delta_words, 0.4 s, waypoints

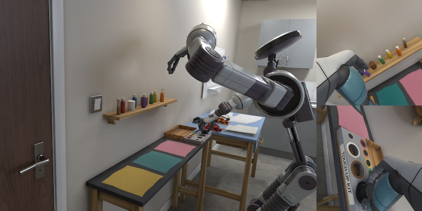R 436 574 1968, -10 91 41, -98 -1 -22, 38, tips 22 27 153, 30 87 154, 6 84 154. L 148 70 1439, 0 100 0, 89 0 -46, 119, tips 21 14 152, 30 -130 154, 6 -130 154. Base. Camera 1437, 1 19 98, 100 -6 0

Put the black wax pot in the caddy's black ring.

R right 0 open 1t500499500i500501500m500501500 L left 7 down 2 near 3 cw 3 tipleft 1 close 13t500490501i500510501m500510500 B500500500
